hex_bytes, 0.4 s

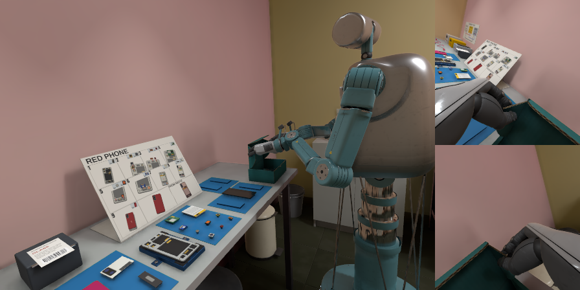R 272 280 1313, -90 42 9, 10 0 99, 0, tips 16 37 124, 20 51 125, 4 50 124. L 149 280 1131, -42 43 80, 89 0 46, 0, tips 16 -39 124, 21 -52 124, 5 -52 124. Base. Camera 433, -2 19 98, 100 9 0

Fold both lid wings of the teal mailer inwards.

73D7567AE7EF8857B7FEB7FA7CD81980581D80F7FE80F80A7958F97C28CA82F7AEFFF7FB8338137FC7D98117FD7E380F800800800
